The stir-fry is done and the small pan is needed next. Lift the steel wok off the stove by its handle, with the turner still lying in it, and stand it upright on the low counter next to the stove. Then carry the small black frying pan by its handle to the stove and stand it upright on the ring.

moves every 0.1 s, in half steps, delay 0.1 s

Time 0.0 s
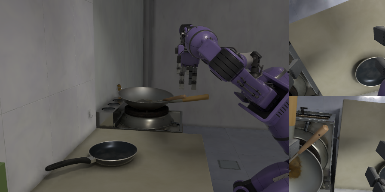C511 R562538630500600500473500404128e611516686 L555547550500600500473500404128e572514473

hold
E510502
E535506
E564510
E583513
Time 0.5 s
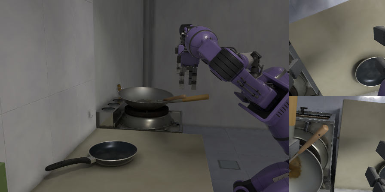C511 R562538630500600500473500404128e611516686 L555547550500600500473500404128e572514473

E581513
E558510
hold
hold
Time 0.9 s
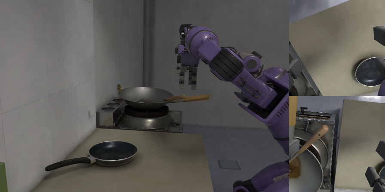C511 R562538630500600500473500404128e611516686 L555547550500600500473500404128e572514473

hold
hold
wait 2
R502502512500502500500 L503502514500500500460
R503502528498504502500e527494515 L504504530500502500460
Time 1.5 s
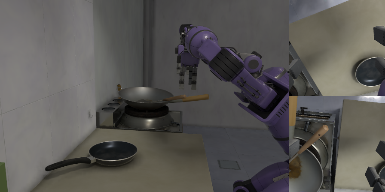C511 R562538630500600500473500404128e611516686 L555547551500600500473500404128e571514474

R506506552499506504500e548496527 L507506558502502500460
R510506571497510505500e556508536 L511510579502502500500
R509510588497512507500e561520541 L514512595502504500460
R509512598497514507500e567524542 L514512605504504501469
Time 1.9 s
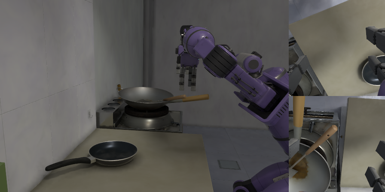C511 R563540642497600498467497406128e623518694 L557549565501600501471501404090e565510486

R511512602497514507500 L514514607504504501500
R513508601497514507500 L514514605
R511510600497514507500 L514512607504504499500
R511512600498514509500 L514512607e472502597
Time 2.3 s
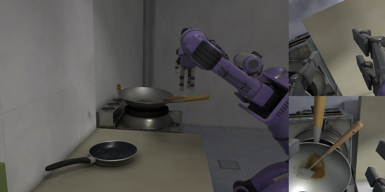C511 R566542665491600496457493410128e638524701 L560552588500600502469502405070e558506507

R511510600498514509500 L514514605504504501500
R511510600499514506500 L516514607504504501500
R511510600499514506500 L514512607504504499500
R511510600497514507500 L514512605504504499500
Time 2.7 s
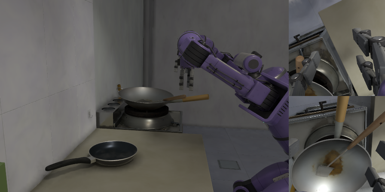C511 R568545687486599495448488415128e649527705 L563555612501600504466504406070e555507530

R511510600497514507500 L514514605504504501500e510500594
R511510600500514508500 L516516607504504501500e516502593
R511510600500514508500 L518518604504504501500e518508594
R511512600499514506500 L520520604504502501500e524510591
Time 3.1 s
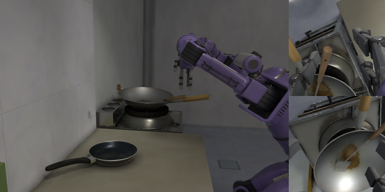C511 R571547710479598495440483421128e656530706 L567558635501600505463505407070e558508552

R511512600499514506500 L523526601504502501500
R511510600498514509500 L529532596
R511510600498516509500 L531536588
R509512598499516506500 L531534576
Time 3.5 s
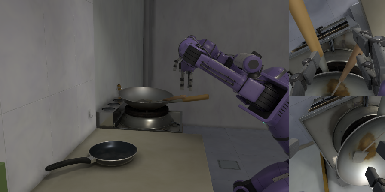C511 R573549732474596494434478429128e657531706 L573565657501600507462506408070e565513572

R507510588499512506500 L522526553e525512546
R506508576499510506500 L512518530e515506524
R504504554501508504500 L505506513e505504507
R500504533502506502500e487494498 L501500504502500500500
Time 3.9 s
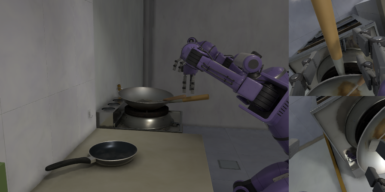C511 R576551751469595495429473436128e652531706 L578570668501600507462507408070e569515580

R499502515
hold
hold
hold
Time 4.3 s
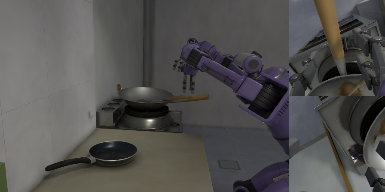C511 R576552754468595496427473437128e652530706 L577570668501600508462507408070e568515579

hold
hold
R498498500
hold
R498500498
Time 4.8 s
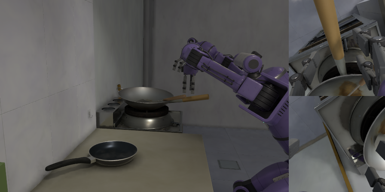C511 R576552754468595496427473437128e652530706 L577570668501600508462507408070e568515579

hold
hold
hold
L500510500
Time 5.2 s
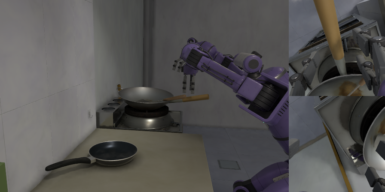C511 R575552754468595496427473437128e652530706 L577570668501600508462507408070e568515579

L500520502
L499538504
L499554504
L499566506
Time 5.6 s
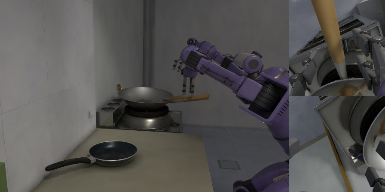C511 R575552754468595496427473437128e652530706 L577578668501600508462507408070e567519580

L499574506e491530508
L501574506e494528509
L501570506
L501558504500500500500
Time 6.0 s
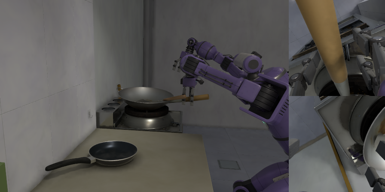C511 R575552754468595496427473437128e652530706 L577594670501600508462507408070e565526582

L500546502
L501536504
L500534502
L500528502
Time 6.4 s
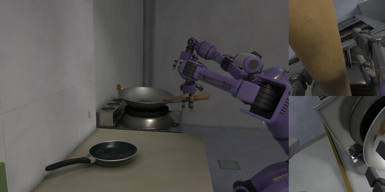C511 R575552754468595496427473437128e652530706 L577603670501600507462507408070e564532583

L498520502
L500510500
hold
L500500500
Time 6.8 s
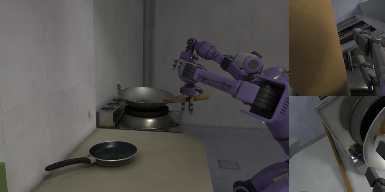C511 R575552754468595496427473437128e652530706 L577606671501600507462507408070e564533584

L500500500500500500460
L500500500500500500460
L500500500500500500460
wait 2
L500500500500500500460
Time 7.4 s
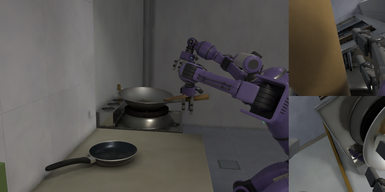C511 R575552754468595496427473437128e652530706 L577606671501600507462507408056e564533584

L500500500500500500460
L500498500500500500471
hold
hold
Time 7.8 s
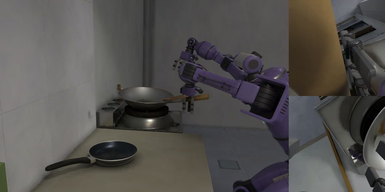C511 R575552754468595496427473437128e652530706 L577606671501600507462507408013e564533584

L500500500
hold
hold
hold
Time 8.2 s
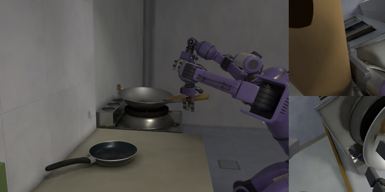C511 R575552754468595496427473437128e652530706 L578606671502600508463508408000e563534583

L498492500
L498482500497502505500e512482510
L498468500495502505500e518470511
L498456502496502509500e520466510
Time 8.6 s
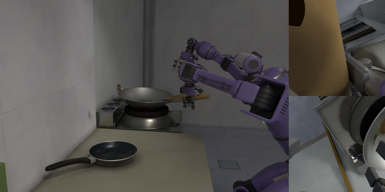C511 R575552754468595496427473437128e652530706 L578604670503600506463507407000e565532584

L498444502496502513500
L496434503499502516500
L497436505503500524500
L495434505506498529500
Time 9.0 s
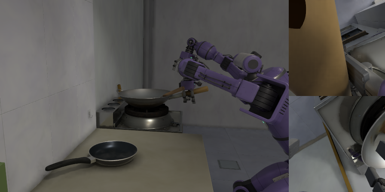C511 R575552754468595496427473437128e652530706 L578593670510599497461501408000e569529588

L495446505508498531500
L493464505
hold
L494490503506500521500
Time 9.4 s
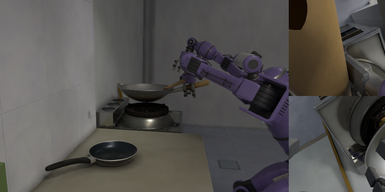C511 R575552754468595496427473437128e652530706 L578585670506600496461498408000e571525588

L496494503
hold
hold
hold
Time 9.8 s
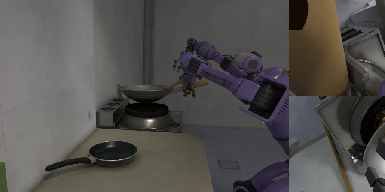C511 R575552754468595496427473437128e652530706 L578585670507600494461497408000e571526589

L495488505
hold
hold
hold
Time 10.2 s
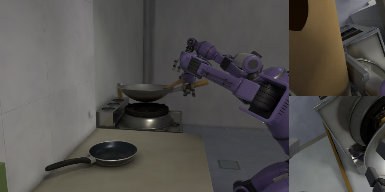C511 R575552754468595496427473437128e652530706 L577585670507600494461497408000e572526589

hold
L498490498510498522500
L496490491510496522500
L496490478511492524500e485460464
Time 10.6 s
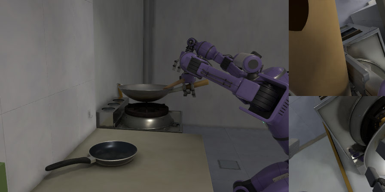C511 R575552754468595496427473437128e652530706 L578585670507600495462498408000e570525588

L498490466509490525500e481456453
L497490452508488523500e477452443
L497492440508486521500e473454436
L494494426506482521500e471454424
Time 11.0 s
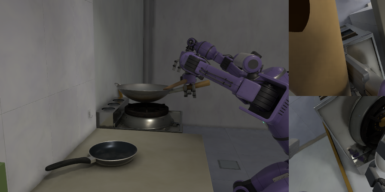C511 R575552754468595496427473437128e652530706 L577585661505600496470498405000e564521577

L492494414506480521500e472454418
L488492405506480521500e476450409
L486492397504480522500e482452406
L482494394502480520500e486460407
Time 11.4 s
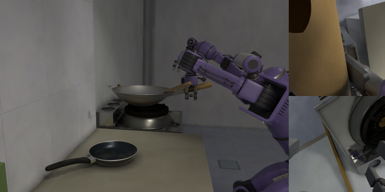C511 R575552754468595496427473437128e652530706 L576585641505600499486500401000e555516557

L476494395500482520500e492462406
L471496393498482523500e496468407
L468496394498482523500e503470408
R502498500 L466494397496482523500e507474409
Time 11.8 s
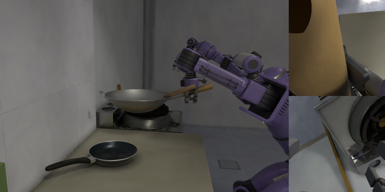C511 R575552754468595496427473437128e652530706 L570586618505600500503500400000e551514533

L464494397496484523500e513478410
L462498397494484523500e517480409
L462496397494484523500e521486408
L464496395494484523500e528488411
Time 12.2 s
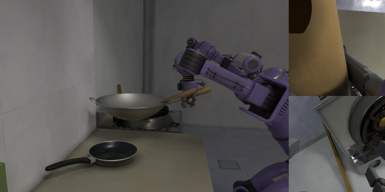C511 R575552754468595496427473437128e652530706 L563587596506600501517500401000e552516509

L466498395492486524500e532492412
L468498394490486524500e536498412
L469500394490486524500e541504415
L472500395490486522500e545506416
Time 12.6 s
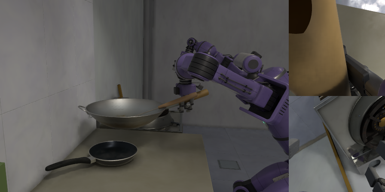C511 R575552754468595496427473437128e652530706 L555588573506600502528500404000e560519485

L476502395490488522500e550510419
L477502392490490522500e556518420
L479502392488490523500e561520423
L483502391488490523500e566524428
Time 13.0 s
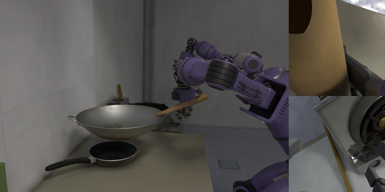C511 R575552754468595496427473437128e652530706 L550590549506600503536501407000e573525465

L486502393488490523500e570526432
L488504392486490523500
L491504392486490523500
L498506393486490523500
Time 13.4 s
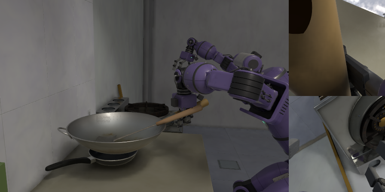C511 R575552754468595496427473437128e652530706 L548593526506600503542500409000e590533450

L504506393486492523500
L512506394486492521500e595542453
L520508394486494521500
L528510403488494521500
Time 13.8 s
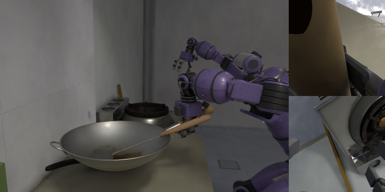C511 R575552754468595496427473437128e652530706 L550596503505600503547500412000e610541441

L532514410488494521500
L528520423
L523528439486496523500e586530490
L513540463e564526494
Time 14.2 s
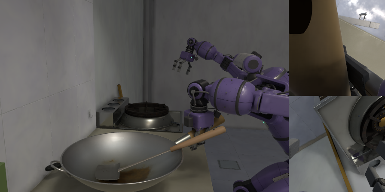C511 R575552754468595496427473437128e652530706 L557602484505600504550501413000e627546437

L505546483e542514498
L499540496490502520500e529508501
L496530501e528508499
L498524498e530508498
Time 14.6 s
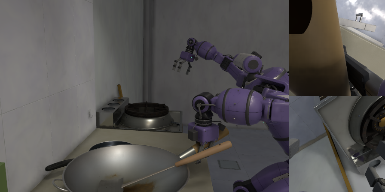C511 R575552754468595496427473437128e651530706 L558613481505600505550502413000e629547437

L500520498488498523500e530506498
L500514498491498516500e522504498
L500506498494500511500
L500502498496502509500
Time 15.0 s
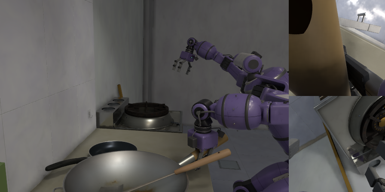C511 R575552754468595496427473437128e652530706 L558618481505600505551501414000e628547437

L504500499498500502500
L504500501500500500500
L502500500502500500500
L502500500
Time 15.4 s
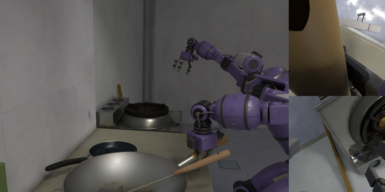C511 R575552754468595496427473437128e652530706 L558619481505600505550502414000e628547437

hold
hold
hold
L500494500500500500500
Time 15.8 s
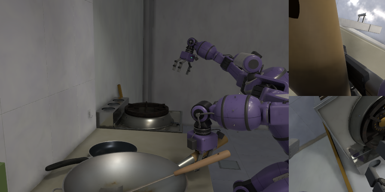C511 R575552754468595496427473437128e652530706 L558619481505600506550502414000e628547437

hold
hold
hold
L500504500498500502540
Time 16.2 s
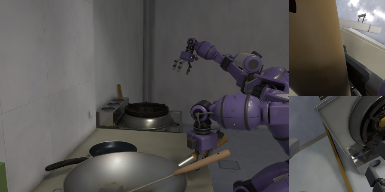C511 R575552754468595496427473437128e652530706 L558619481506600506550502414000e628547437

L500504500498500502540
L500500500500500500540
L500498500500500500540
L500500500498500502540
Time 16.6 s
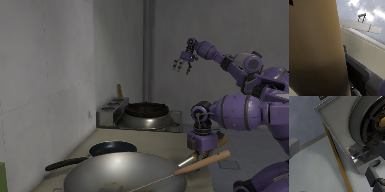C511 R575552754468595496427473437128e652530706 L558619481506600506550502414000e628547437

L500500500498500500535
hold
L500500500500500500500
hold
